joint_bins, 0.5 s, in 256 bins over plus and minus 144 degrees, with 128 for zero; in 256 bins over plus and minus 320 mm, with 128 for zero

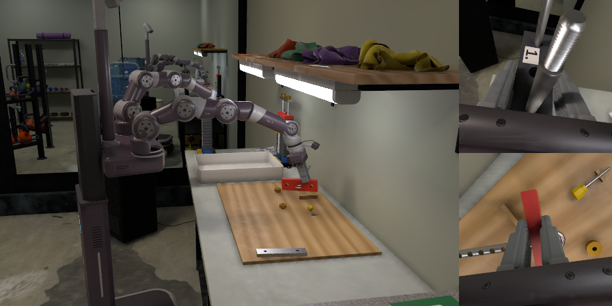R joints 16 65 17 31 -8 48 -145, 673 -386 122, 28 -19 -94, -71 -70 -7, 18. L joints 17 30 49 40 105 -49 104, 586 523 277, 23 84 -50, 96 -27 -1, 50. Torso joints 785. Base. Camera -276 -1707 662, 40 88 -26, 91 -41 0

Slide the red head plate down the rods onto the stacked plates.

128 128 128 128 129 128 128 0 128 128 128 128 128 128 128 107 128 128 128 128
